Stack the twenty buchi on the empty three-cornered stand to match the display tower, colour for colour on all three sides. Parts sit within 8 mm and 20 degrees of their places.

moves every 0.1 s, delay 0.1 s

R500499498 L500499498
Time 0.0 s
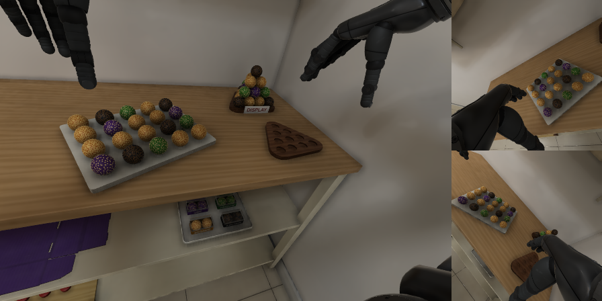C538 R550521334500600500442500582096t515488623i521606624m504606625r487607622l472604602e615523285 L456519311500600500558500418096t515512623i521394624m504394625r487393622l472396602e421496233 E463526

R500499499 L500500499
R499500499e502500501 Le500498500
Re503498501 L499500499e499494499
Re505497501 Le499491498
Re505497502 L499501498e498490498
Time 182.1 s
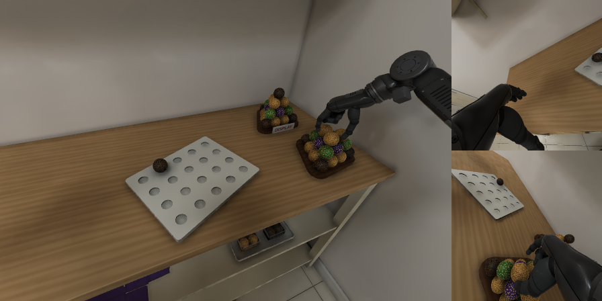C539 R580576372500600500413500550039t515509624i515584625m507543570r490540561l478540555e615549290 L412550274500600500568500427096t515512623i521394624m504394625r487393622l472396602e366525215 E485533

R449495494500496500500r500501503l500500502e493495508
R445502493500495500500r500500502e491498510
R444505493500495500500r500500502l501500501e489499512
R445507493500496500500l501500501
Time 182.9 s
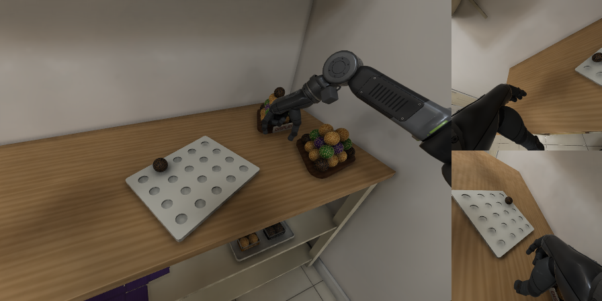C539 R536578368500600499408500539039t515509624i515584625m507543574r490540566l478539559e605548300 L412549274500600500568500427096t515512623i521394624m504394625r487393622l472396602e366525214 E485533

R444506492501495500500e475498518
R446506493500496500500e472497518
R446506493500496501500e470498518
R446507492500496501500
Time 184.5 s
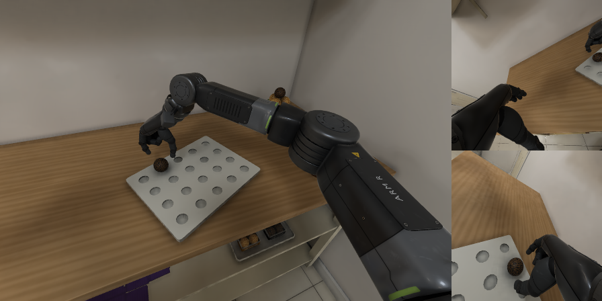C539 R451590358500600500401500515039t515509624i515584625m507543574r490540566l478539559e544550320 L412549274500600500568500427096t515512623i521394624m504394625r487393622l472396602e367525214 E485533

R498499499
hold
hold
hold
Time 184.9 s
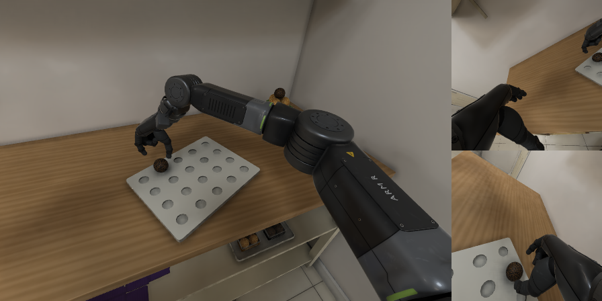C539 R449590358500600500401500515039t515509624i515584625m507543574r490540566l478539559e541549320 L412550274500600500568500427096t515512623i521394624m504394625r487393622l472396602e367525215 E485533

hold
R502499499
R503499499
hold
hold
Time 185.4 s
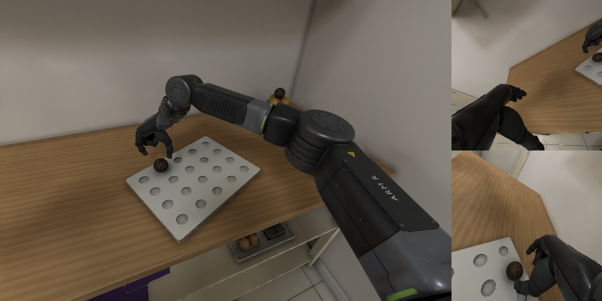C539 R449590358500600500401500515039t515509624i515584625m507543574r490540566l478539559e542549320 L412550274500600500568500427096t515512623i521394624m504394625r487393622l472396602e367525214 E485533

hold
R501513499t500504500i500495500
R502525498
R502527499t500504500i500495500
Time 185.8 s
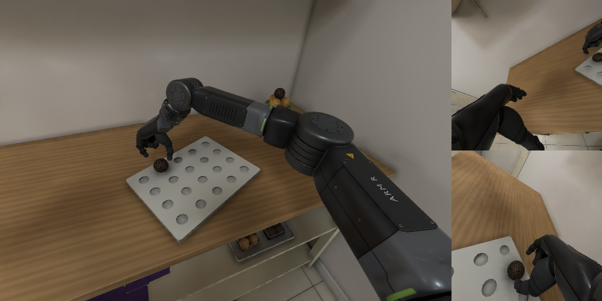C539 R449594358500600500401500515036t515511624i515582625m507543574r490540566l478539559e542550320 L412550274500600500568500427096t515512623i521394624m504394625r487393622l472396602e367525215 E485533

R502519500t500504500i500495500
R501510499i500495500
Rt500504500i500495500
Rt500504500i500495500
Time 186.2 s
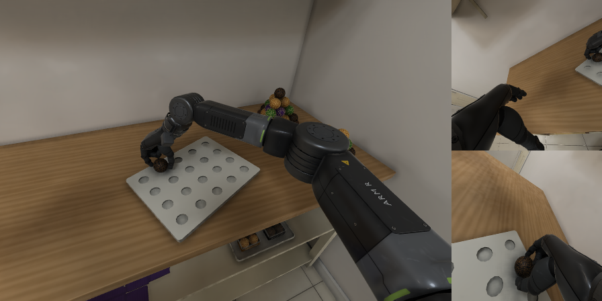C539 R449602358500600500401500515029t515515624i515575625m507543574r490540566l478539559e542555320 L412550274500600500568500427096t515512623i521394624m504394625r487393622l472396602e367525214 E485533

Rt500499500i500495500
R501497500t500502500i500497500
R502490500t501507499i501494499m500500499r500500498l501500499
R504481500t501511498i501493498m500500497r500500497l501500497
R515472501500504500500r500500497
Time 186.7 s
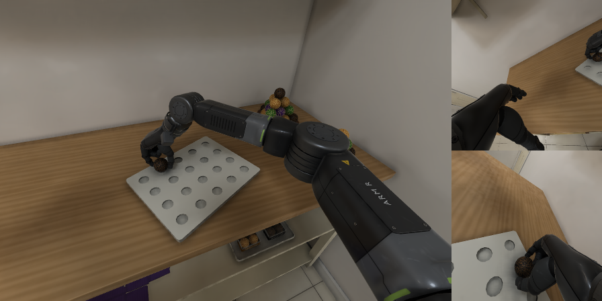C539 R450599358500600500401500515026t515516624i515572626m507543573r490540565l479539559e543554320 L412550274500600500568500427096t515512623i521394624m504394625r487393622l472396602e367525214 E485533

R529469503500508500500t501510499i501491498m500500497r500500497l501500497e527479502
R544471506500512500500t500509499i501490498m500500497r500500497
R552478507500514500500m500500497r500500497l501501498
R556484508500516500500i501490499m500500497r500500497l500500498
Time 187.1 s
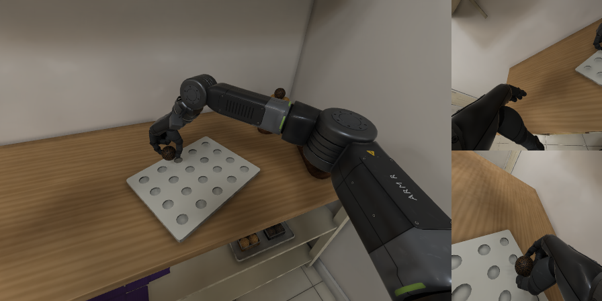C539 R460589359500600500403500525024t515518624i515572625m507543570r490540562l479539555e554548321 L412550274500600500568500427096t515512623i521394624m504394625r487393622l472396602e367525215 E485533

R556486509499516500500e548489491
R556487509499516500500m500500497r500501497l500500498
R556487508500516499500
R557487508500516499500m500500497l500501499
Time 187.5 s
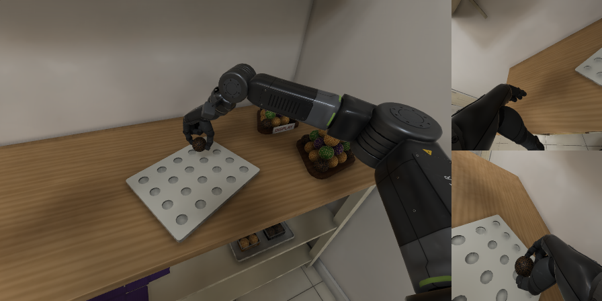C539 R483583363499600500411499547024t515518624i515572626m507544566r490540558l479539553e574544317 L412550274500600500568500427096t515512623i521394624m504394625r487393622l472396602e366525214 E485533

R557487508500516500500e539494483
R557487508500516500500m500501498r500501499l500501499e537494481
R556487508499515500500e533496481
R556486508499516500500e531498480
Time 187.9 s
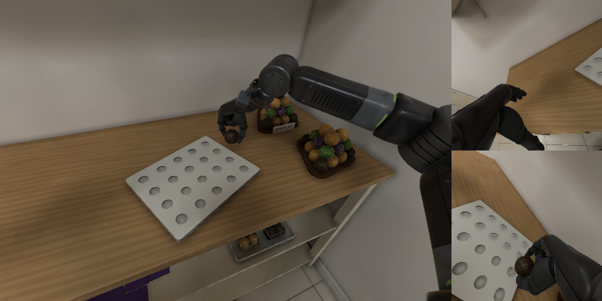C539 R507578367500600500425500566024t515518624i515572626m507544563r490541557l478541552e591541310 L412550274500600500568500427096t515512623i521394624m504394625r487393622l472396602e366525214 E485533

R556488508500516499500m500501500r499501499l500501500e528497480
R556486508500516499500
R556487508500516500500
R557487509500516500500
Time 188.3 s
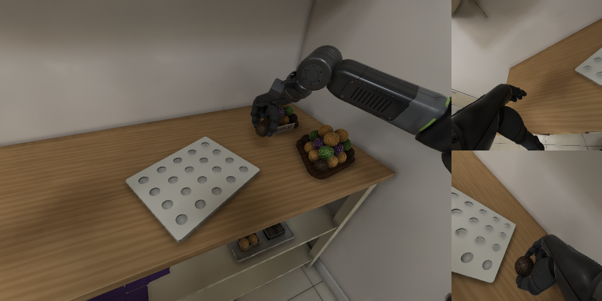C539 R533573371500600500445500583025t515518624i515572626m507545563r490542556l478542551e606541299 L412550274500600500568500427096t515512623i521394624m504394625r487393622l472396602e366525215 E485533

R556487509500516499500
R556487508500516499500
R556487508500516500500e515498485
R555487508500516500500e511497485
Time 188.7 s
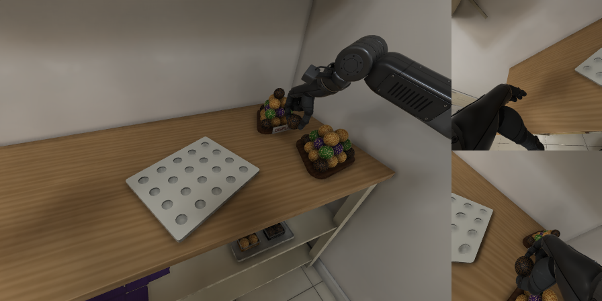C539 R554568374500600500463500593025t515518624i515572626m507545563r490542556l478542551e611542294 L412550274500600500568500427096t515512623i521394624m504394625r487393622l472396602e366525215 E485533

R554489508500516499500
R553494508500516499500
R549500508500515500500
R536511505500513500500
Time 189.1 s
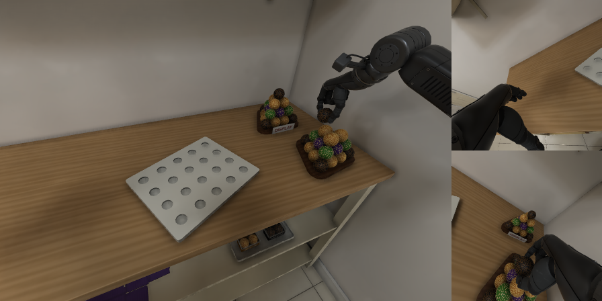C539 R577565378500600500485500599025t515518624i515572626m507545563r490542556l478542551e616542288 L412550274500600500568500427096t515512623i521394624m504394625r487393622l472396602e366525215 E485533

R521519502500510499500
R508518501500506499500
R502511500
R499505499
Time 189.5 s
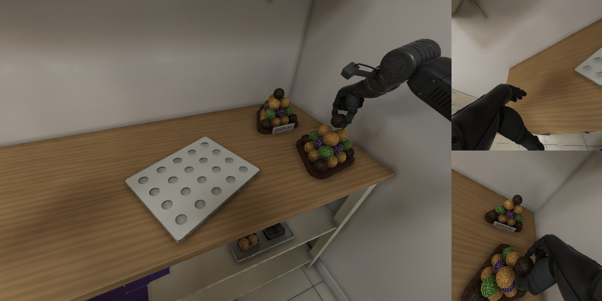C539 R588571380500600500501500600025t515518624i515572626m507545563r490542556l478542551e618544286 L412550274500600500568500427096t515512623i521394624m504394625r487393622l472396602e366525215 E485533

hold
hold
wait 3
R498498500
R497498500
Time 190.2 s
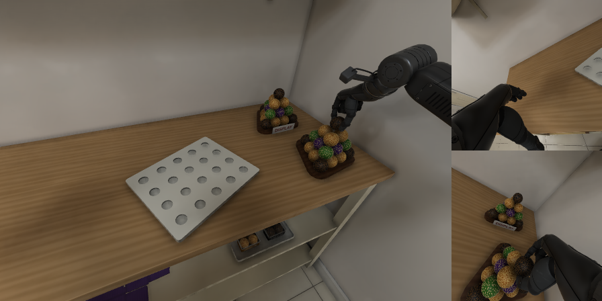C539 R588573379500600500501500600025t515518624i515572626m507545563r490542556l478542551e618545286 L412550274500600500568500427096t515512623i521394624m504394625r487393622l472396602e366525215 E485533

hold
hold
hold
R500502499t501505500i501495499
R500505498t500501500i500499500
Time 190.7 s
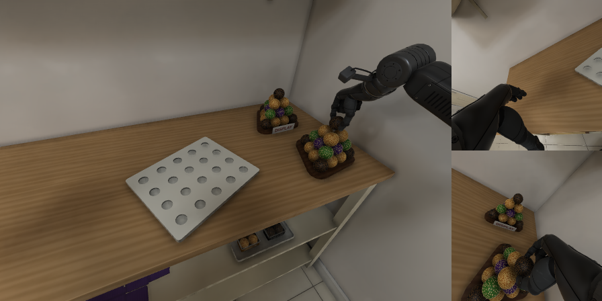C539 R587572380500600500501500600025t515518624i515572626m507545563r490542556l478542551e618545286 L412550274500600500568500427096t515512623i521394624m504394625r487393622l472396602e366525215 E485533

R500504498t500499500i500501500
R499501499t500499500i500502500
Rt500498500i500502500
R499497499t500498500i500502500
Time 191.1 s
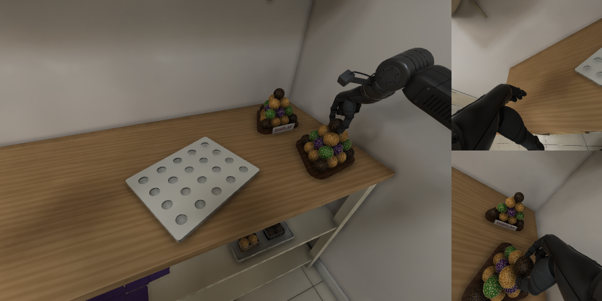C539 R587574379500600500501500600029t515516624i515574626m507545563r490542556l478542551e618545285 L412550274500600500568500427096t515512623i521394624m504394625r487393622l472396602e366525215 E485533

R499489499t500493500i500509500m500499504r500498502l500499501
R496480498t500488500i500513500m500499506r500498506l501498505
R487473494t500489500i500513500m500500506l500499503
R476471488t500494500m500500506l501498503e495488503
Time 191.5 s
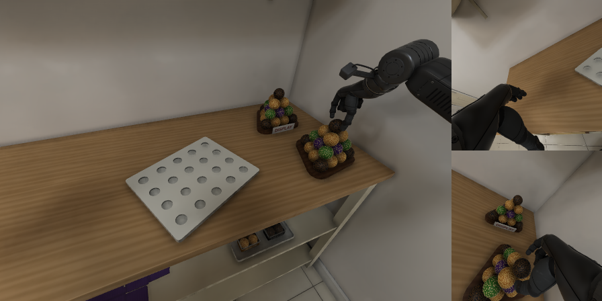C539 R586569379500600500501500600043t515507625i515585626m507544567r490540560l478540554e618544286 L412550274500600500568500427096t515512623i521394624m504394625r487393622l472396602e366525215 E485533

R464476483m499499505r500500502l501498503e495488503
R455482479m499499504r500500502e494489505
R451488477r500500502
R452489478m500500501r500500502l500500501
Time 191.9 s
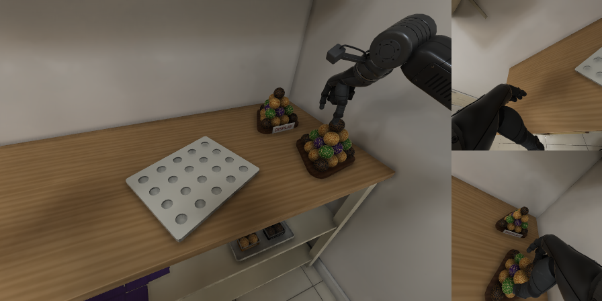C539 R571560371500600500501500600049t515503625i515590626m506543574r490540563l479538557e616539288 L412550274500600500568500427096t515512623i521394624m504394625r487393622l472396602e366525215 E485533

R456492479r500500502
R461493482r500500502l500501501
R470494486500500500500
R478496490l501501501
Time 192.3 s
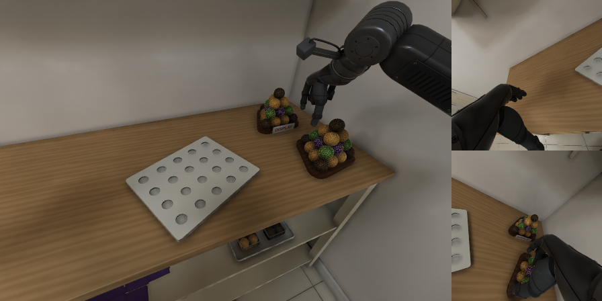C539 R553557364500600500501500600049t515503625i515590626m506543574r490540566l478539559e612536292 L412550274500600500568500427096t515512623i521394624m504394625r487393622l472396602e366525215 E485533

R489498494
R496499497
R500499499
hold
hold
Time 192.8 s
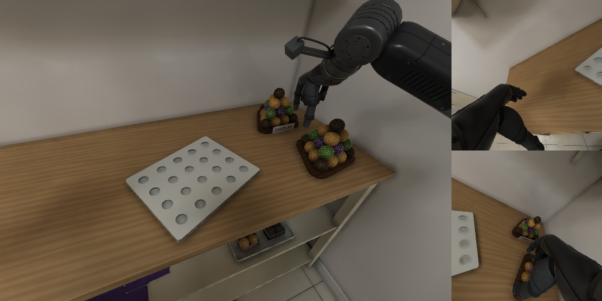C539 R549556362500600500501500600049t515503625i515590626m506543574r490540566l479539559e609535294 L412550274500600500568500427096t515512623i521394624m504394625r487393622l472396602e366525215 E485533

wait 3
R501500500
hold
hold
R500499499
hold
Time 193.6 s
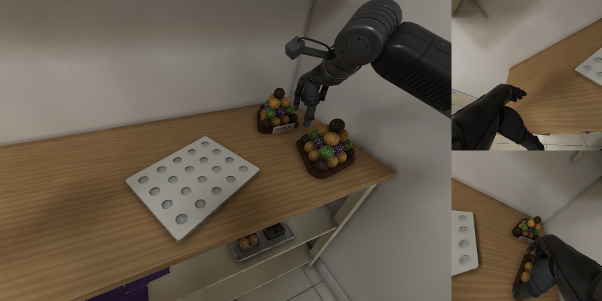C539 R549557362500600500501500600049t515503625i515590626m506543574r490540566l479539559e609535294 L412550274500600500568500427096t515512623i521394624m504394625r487393622l472396602e366525215 E485533

hold
hold
hold
hold
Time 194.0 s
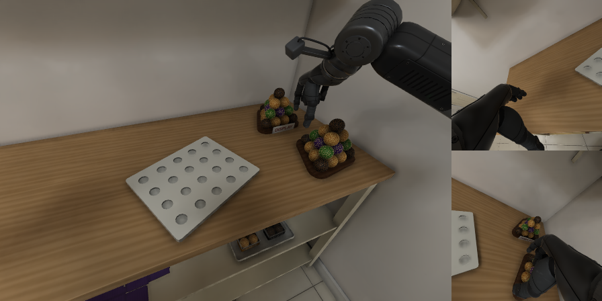C539 R549557362500600500501500600049t515503625i515590626m506543574r490540566l479539559e610535294 L412550274500600500568500427096t515512623i521394624m504394625r487393622l472396602e366525215 E485533

hold
hold
hold
hold
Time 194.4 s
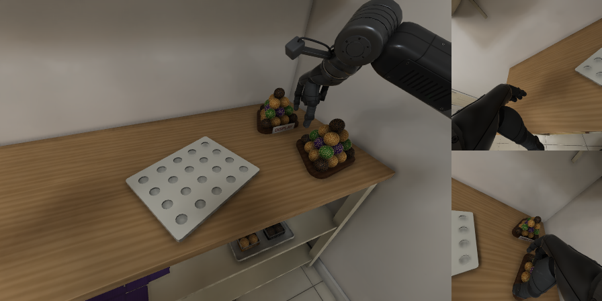C539 R549557362500600500501500600049t515503625i515590626m506543574r490540566l479539559e610535294 L412550274500600500568500427096t515512623i521394624m504394625r487393622l472396602e366525215 E485533

done
